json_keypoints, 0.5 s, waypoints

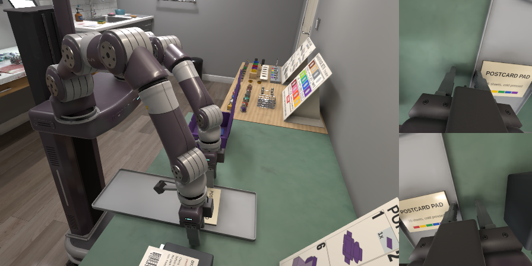R 496 -389 16, 11 4 -99, -1 -100 -5, 46. L 498 -178 16, 10 -6 -99, -1 -100 6, 46. Base. Camera 563 -820 574, -15 85 -51, 98 20 5
{"right": {"points": [482.7, -394.3, 135.5, 496.2, -356.2, 17.8, 495.9, -421.8, 14.8]}, "left": {"points": [486.5, -170.8, 135.0, 498.0, -210.9, 17.8, 498.9, -145.3, 13.9]}, "base": [0.0, 0.0, 0.000]}

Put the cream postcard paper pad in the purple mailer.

{"right": {"points": [483.0, -389.3, 135.2, 496.6, -351.3, 17.5, 496.2, -416.8, 14.6]}, "left": {"points": [486.4, -171.4, 134.0, 497.8, -210.9, 16.6, 498.8, -145.5, 13.0]}, "base": [0.0, 0.1, 0.000]}
